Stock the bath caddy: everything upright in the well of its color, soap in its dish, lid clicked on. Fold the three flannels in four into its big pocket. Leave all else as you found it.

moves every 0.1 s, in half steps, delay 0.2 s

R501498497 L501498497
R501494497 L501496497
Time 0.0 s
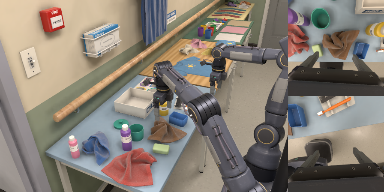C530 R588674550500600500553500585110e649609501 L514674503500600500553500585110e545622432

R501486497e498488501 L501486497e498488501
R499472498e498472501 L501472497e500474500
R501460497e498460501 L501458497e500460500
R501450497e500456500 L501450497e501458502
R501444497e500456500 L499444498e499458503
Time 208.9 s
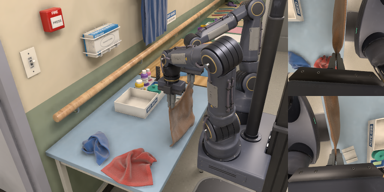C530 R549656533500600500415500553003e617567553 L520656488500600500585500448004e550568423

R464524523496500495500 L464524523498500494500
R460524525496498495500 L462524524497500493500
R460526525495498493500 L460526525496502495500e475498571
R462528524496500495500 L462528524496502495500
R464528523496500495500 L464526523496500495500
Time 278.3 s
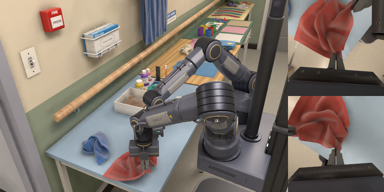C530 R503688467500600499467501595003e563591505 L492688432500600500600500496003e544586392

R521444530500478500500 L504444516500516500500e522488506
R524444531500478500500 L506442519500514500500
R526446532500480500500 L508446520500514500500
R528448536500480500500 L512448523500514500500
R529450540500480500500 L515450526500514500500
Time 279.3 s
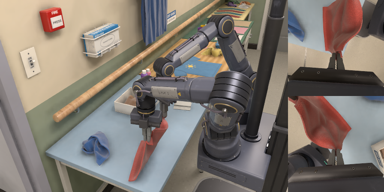C530 R515661485499600499437500577003e580574524 L496661445500600500596500471003e552583393

R540458544500482500500 L527458539500512500500e490502502
R540460544500482500500 L527460541500512500500e488500503
R538464545500484500500 L527464541500512500500e490498508
R539466547500486500500 L528466542500512500500
R539472549500488500500 L531472544500510500500
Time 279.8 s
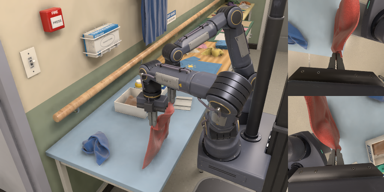C530 R525651497500600500425500566003e592568535 L502650455500600500592500460003e550583393

R541478548502488499500 L531478544500510500500
R539486549502490499500 L533486545500508500500
R539490549500492500500 L534490547500506500500
R540494551 L535494548500506500500
R539496549500496500500 L535496548502506499500
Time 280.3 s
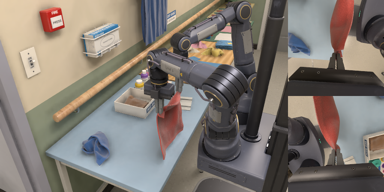C530 R535645509500600500419500558003e604566544 L510645466500600500588500453003e548580399

R538498549500494500500 L534496547502504499500
R538498549 L534496547500504500500
R537498548502496499500 L532496545500504500500
R536496546502496499500 L531498544500504500500
R530496537500496500500 L525498535500504500500
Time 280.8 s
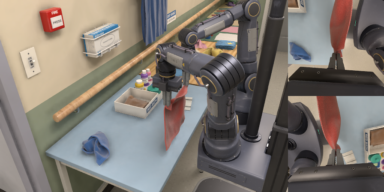C530 R544644522499600499417500555003e617566550 L518644478500600500586500450003e548574408

R525498531500496500500 L523498530
R520500522 L517498521502504499500
R512498514 L512498514
R507498508500498500500 L507498508
hold
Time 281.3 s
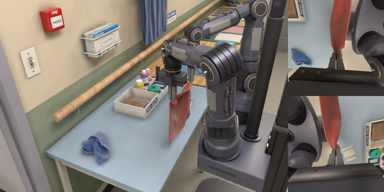C530 R550644531499600500415500553003e624567553 L523644486500600500585500447003e549572414

hold
hold
hold
hold
L501500497
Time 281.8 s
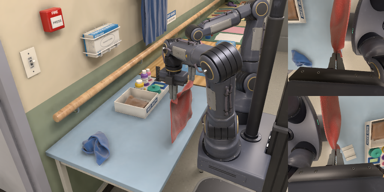C530 R551644531500600500415500553003e624567553 L524643487500600500585500447003e549571414

hold
hold
hold
hold
hold
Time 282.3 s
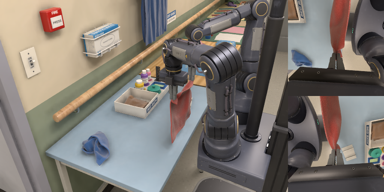C530 R551644531500600500415500553003e624567553 L524644487500600500585500447003e549572414

hold
hold
hold
hold
hold
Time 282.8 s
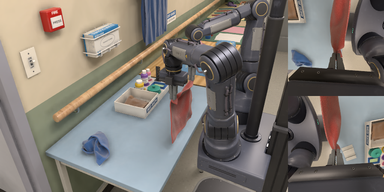C530 R551644531500600500415500553003e624567553 L524644487500600500585500447003e549572414

hold
hold
hold
hold
R502502499 L502502499
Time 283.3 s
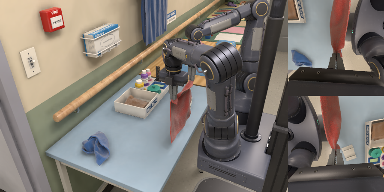C530 R551644531500600500415500553003e624567553 L524644487500600500585500447003e549572414

R502504499 L500506500
R503508501 L499514498
R504512500 L499518498
R505514502 L499522498
R505518502 L499526498
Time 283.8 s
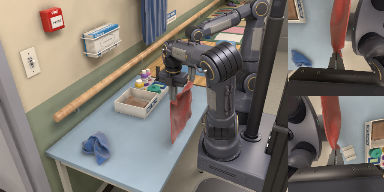C530 R551645531499600500415500553003e624567553 L524646487500600500585500447003e549571414

R502520506 L496528500
R497520508501500497500 L491528504501500502500
R489520511 L486528508
R481522512 L482526509
R476524516 L476524514
